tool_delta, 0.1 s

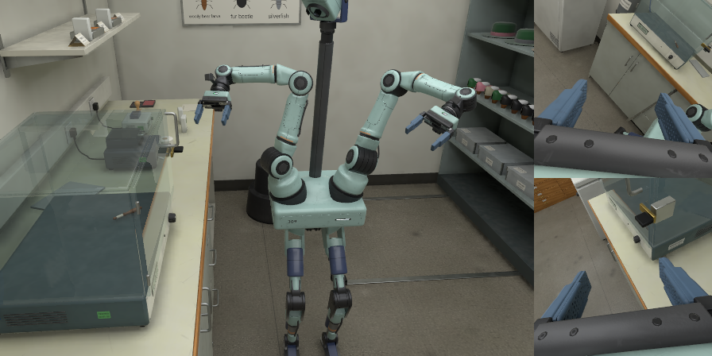R -207 536 1577, -18 54 -82, -97 3 24, 94. L 506 532 1390, -76 43 -49, -63 -29 73, 94. Camera 1741, 0 44 90, 100 0 0

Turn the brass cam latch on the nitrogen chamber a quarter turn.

R525498487500500500500 L525506489500500500500
